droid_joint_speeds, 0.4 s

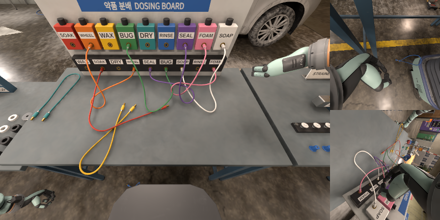R joints 93 108 -79 120 137 -44 -91, 496 -305 1075, 80 -1 -60, -18 95 -27, 0, tips 15 32 90, 16 48 92, 5 37 62. L joints -5 47 7 36 117 -84 -7, 136 552 568, -39 -68 -62, -73 -19 66, 0, tips 14 -31 90, 15 -48 92, 5 -36 63. Torso joints 210. Base. Head 0 45. Camera 156 0 1322, 58 0 -81, 0 -100 0

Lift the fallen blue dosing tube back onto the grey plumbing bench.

[0.28, 0.13, 0.08, 0.01, 0.15, -0.28, 0.18, 1.00, 0.000, 0.000, 0.000, 0.000, 0.000, 0.000, 0.000, 0.000, 0.000, -0.06, -0.04, 0.20, 0.15, -0.07, -0.06, 0.05, 1.00, 0.000, 0.000, 0.000, 0.000, 0.000, 0.000, 0.000, 0.000, 0.000, -0.070, 0.000, 0.000, 0.000, 0.00, 0.00]
